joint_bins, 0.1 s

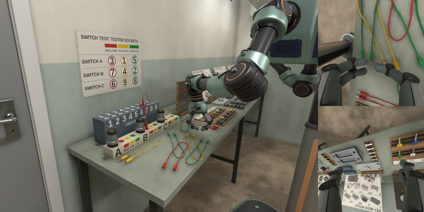R joints -3 11 138 1 -110 -92, 428 -293 223, 42 -15 -89, -6 98 -19, 126, tips 0 -75 146, 12 74 147, -12 74 147. L joints -26 47 119 49 -92 -131, 266 358 61, -15 -9 -98, 87 47 -18, 14, tips 0 16 130, 12 -15 131, -12 -15 131. Torso joints 822. Base. Camera -305 993 420, 79 -54 -28, -56 -83 1

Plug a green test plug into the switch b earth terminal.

128 128 128 128 128 128 255 128 128 128 128 128 128 128 128 128 128 128 128 128 128 128 28 128 128 128 128 128 128 128 128 128 128 128 128 128
